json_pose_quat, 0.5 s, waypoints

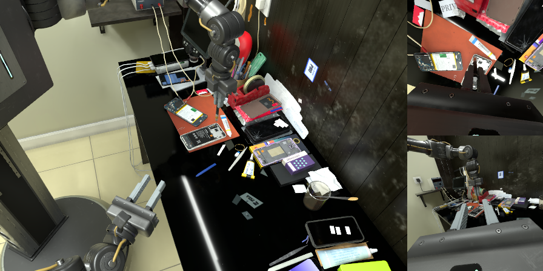R 487 82 195, 1 99 11, 100 -2 6, 34. L 488 507 120, 0 0 -100, 89 -46 0, 9. Camera 763 -273 879, -25 61 -75, 91 42 4
{"right": {"position": [0.487, 0.082, 0.195], "rotation": [0.509, -0.461, -0.483, -0.543], "gripper": 0.034}, "left": {"position": [0.488, 0.507, 0.120], "rotation": [0.001, -0.855, -0.518, 0.001], "gripper": 0.009}}

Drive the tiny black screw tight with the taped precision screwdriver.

{"right": {"position": [0.487, 0.082, 0.194], "rotation": [0.507, -0.461, -0.485, -0.543]}, "left": {"position": [0.487, 0.506, 0.120], "rotation": [0.000, -0.443, -0.896, 0.001], "gripper": 0.000}}
